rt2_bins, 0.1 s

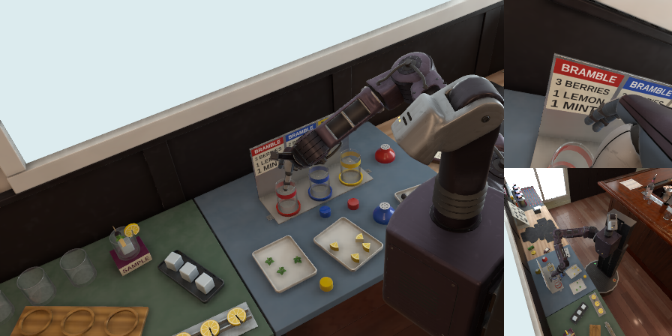R 566 -124 126, 22 26 -94, 76 -65 0, 72, tips 13 -3 105, 20 82 106, 5 82 105, -8 34 55, -18 32 50. Base. Camera -163 480 966, 63 -44 -64, -66 -74 -14

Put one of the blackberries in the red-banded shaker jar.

0 120 130 128 128 128 128 26 128 128 128 128 128 128 128 128 128 128 128 128 128 128 128 128 128 128
